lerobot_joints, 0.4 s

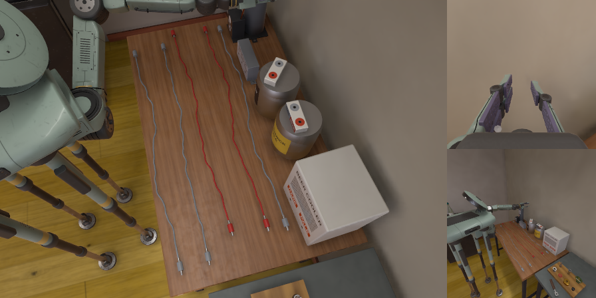R joints -59 123 90 96 -15 -13 -55, 948 -39 411, 92 -39 2, -22 -57 -79, 36. Torso joints 553. Base. Camera 279 -676 1100, 24 36 -90, 82 -57 -1
{"j1.pos": -59.2, "j2.pos": 123.1, "j3.pos": 90.1, "j4.pos": 95.6, "j5.pos": -15.4, "j6.pos": -13.2, "j7.pos": -55.3, "grip.pos": 30, "t1.pos": 552.6, "forward.pos": 0.0, "left.pos": 0.0, "turn_left.pos": 0.0}

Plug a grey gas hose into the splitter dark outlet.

{"j1.pos": -59.6, "j2.pos": 124.1, "j3.pos": 91.3, "j4.pos": 93.2, "j5.pos": -65.0, "j6.pos": -22.2, "j7.pos": -19.7, "grip.pos": 30, "t1.pos": 551.8, "forward.pos": 0.0, "left.pos": 0.0, "turn_left.pos": 0.0}
